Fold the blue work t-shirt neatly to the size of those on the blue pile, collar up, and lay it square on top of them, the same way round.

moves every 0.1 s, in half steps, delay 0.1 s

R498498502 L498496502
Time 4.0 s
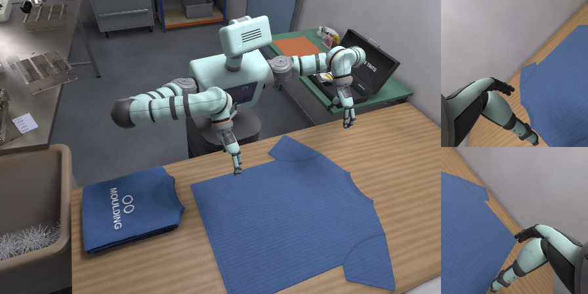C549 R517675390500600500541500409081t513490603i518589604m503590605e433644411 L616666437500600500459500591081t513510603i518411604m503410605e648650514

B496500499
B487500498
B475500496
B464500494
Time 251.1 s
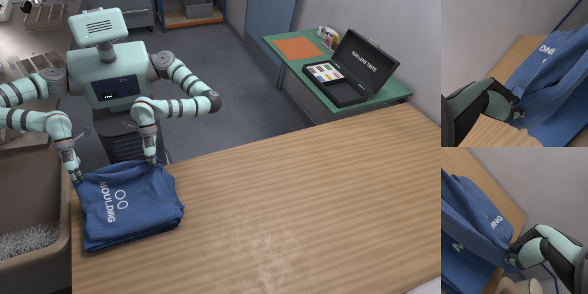C549 R385704390503600491535490407002t513529605i518543606m504544607e301651422 L444704410499600501470499595004t513472605i518456606m504456607e499679471

R501482494 L502480502493498497500
R501484496 L502482502493500497500
R501486496 L502484502
R502490498 L502490502498500498500
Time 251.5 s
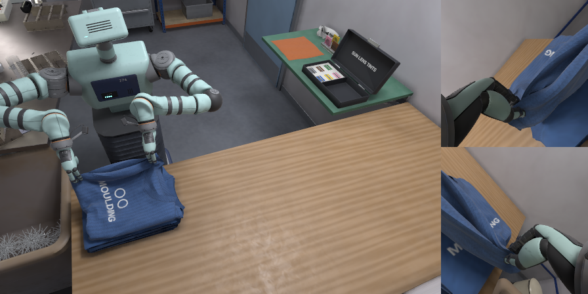C549 R385701388503600492535491407002t513529605i518543606m504544607e301650422 L445701410502600496469505595003t513472605i518456606m504456607e499677471

hold
hold
L499496504
hold
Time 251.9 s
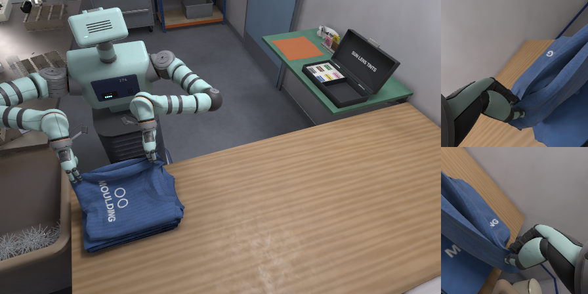C549 R385700387503600492535491407002t513529605i518543606m504544607e301650422 L445700410502600495469506595003t513472605i518456606m504456607e499677471

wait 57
L500498502
R500498502e506496497 L500500502e496512503
R500500502500500502500e508490499 Le495510507
Re508484499 Le494500511
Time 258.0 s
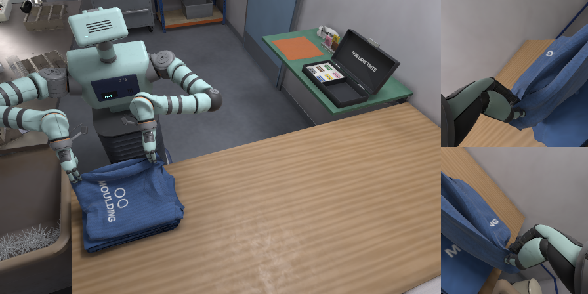C549 R385700387503600492535491407002t513529605i518543606m504544607e301650422 L445700410502600495469506595003t513472605i518456606m504456607e499677472

R499500504500500500500e506484501 Le493496516
R501498504e506482501 Le491494518
Re508480501 Le491494518
R500500502e508480501 Le491492518
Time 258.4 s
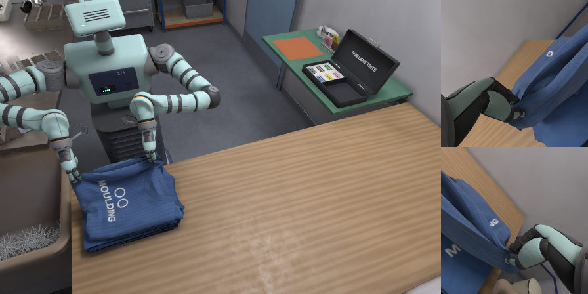C549 R385700387503600492535491407002t513529605i518543606m504544607e302645423 L445700410502600495469506595003t513472605i518456606m504456607e498676475

Re506482501 Le493488518
R500496502e506484501 L500496502e493488516
Re506488501 Le494492513
R499496504
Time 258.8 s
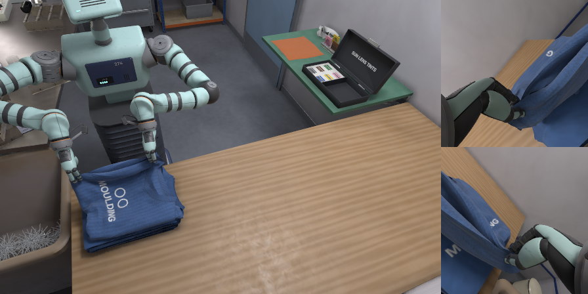C549 R385700387503600492535491407002t513529605i518543606m504544607e303641423 L445700410502600495469506595003t513472605i518456606m504456607e496673478

R498494502e502496500 L498496502498500500500e499496504
R500496502 L500496502
hold
hold
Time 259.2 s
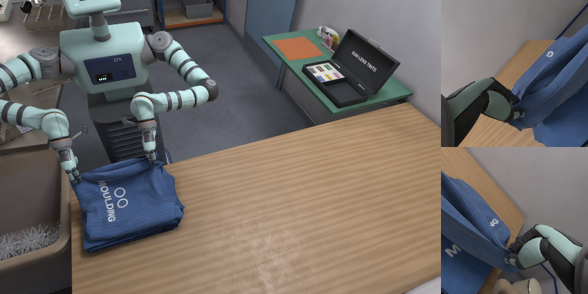C549 R385700387503600492535491407002t513529605i518543606m504544607e304639424 L445700410502600494469506595003t513472605i518456606m504456607e496671480

hold
hold
hold
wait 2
R499496504496500499500 L499498506496500499500
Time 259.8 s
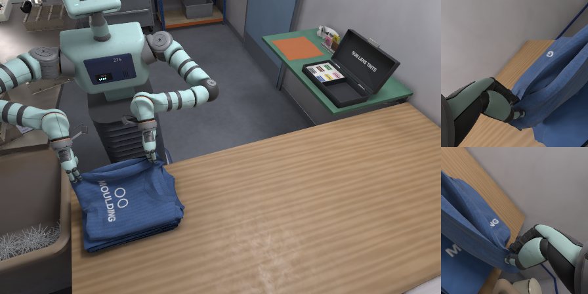C549 R385700388503600492535491407002t513529605i518543606m504544607e304639424 L445700410502600494469506595003t513472605i518456606m504456607e496672480

R497498507493500497500 L497498509491500497500
R497500509491500496500 L498498511489500498500i496529483
R497500509489500496500 L498500511489500498500
R496502509487500496500 L500502510489500496500
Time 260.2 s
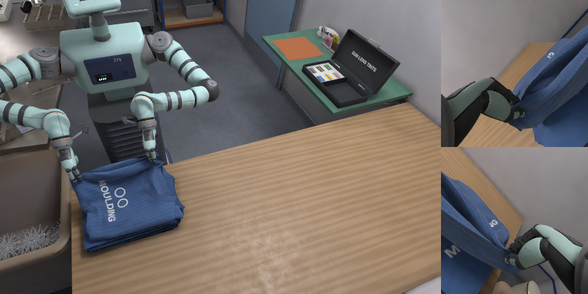C549 R385700388505599487535486407002t513529605i518543606m504544607e302640424 L445700411504599488469512594003t513472605i518455606m504456607e496673481

R496502511487500496500 L500502510487500494500
R496502511487500496500 L500502510487498494500
R498504511487500494500 L498502511487498496500
R496506513487500494500 L498504513485500497500
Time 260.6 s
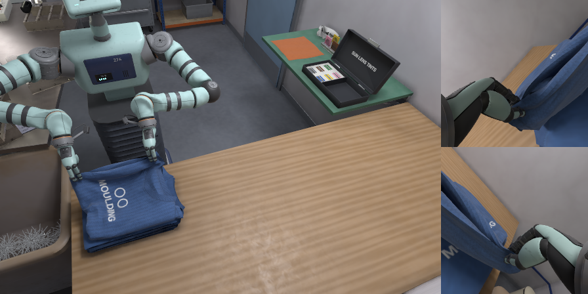C549 R384701390508597477534476409002t513529605i518543606m504545607e301643425 L445701412507598479469522592003t513471605i518455606m504455607e497675483

R496504513487500494500 L498506513485500495500
R496506513485500495500 L499506514485500495500
R496506513485500495500 L497506515483500495500
R494508513485500495500 L496508513483500495500
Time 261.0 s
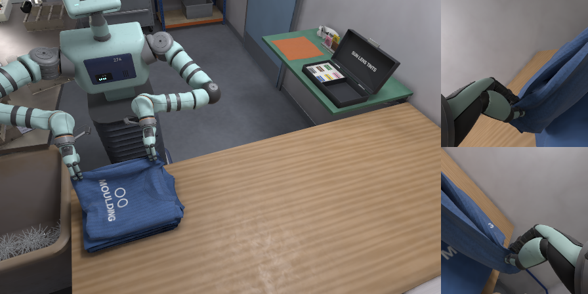C549 R383703392512594467533465412002t513530605i518543606m504545607e299647425 L445703414511594468470534589003t513471605i518455606m504455607e498679485

R494508513485500495500 L496508513485500495500
R496510513485500495500 L499508514485500495500
R496510513485500495500e502522500 L497510515483500495500
R495512515485500495500e502522500 L497512515483500495500
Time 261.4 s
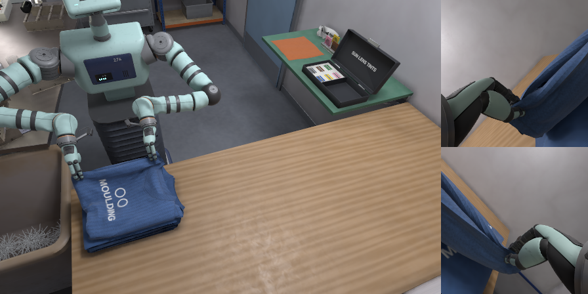C549 R383706394516589457531454417002t513530605i518544606m504545607e298652425 L444706417514589457471545584003t513471605i519455606m504455607e498684488

R495512515485500495500 L497512515485500495500
R496512513485500495500 L497514515485500495500
R494514513485500495500 L495514515485500495500
R495516515485500495500 L495514515485500495500
